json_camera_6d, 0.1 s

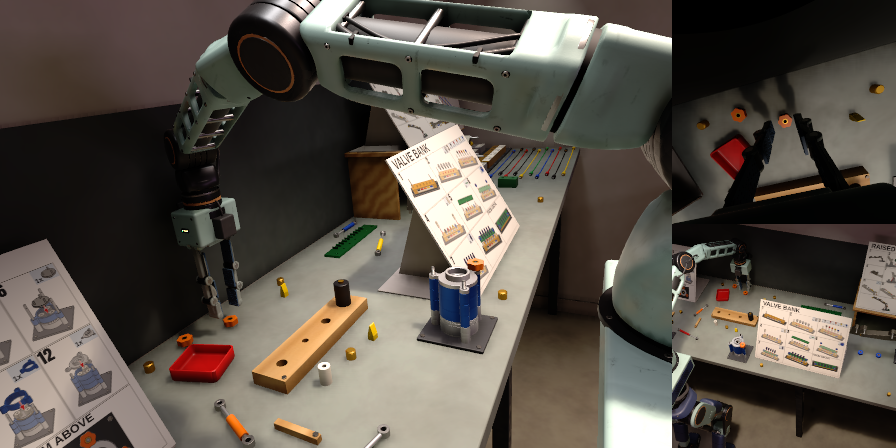R -203 139 804, 12 94 31, 51 -33 80, 37. Base. Camera 411, -12 -94 -31
{"arm": {"position": [-0.203, 0.139, 0.804], "rotation": [-0.854, -0.064, 0.516, 0.507, -0.326, 0.798], "gripper": 0.037}, "base": [0.000, 0.000, 0.000]}

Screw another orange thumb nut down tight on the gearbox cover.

{"arm": {"position": [-0.203, 0.140, 0.805], "rotation": [-0.854, -0.069, 0.516, 0.508, -0.325, 0.797], "gripper": 0.037}, "base": [0.000, 0.000, 0.000]}
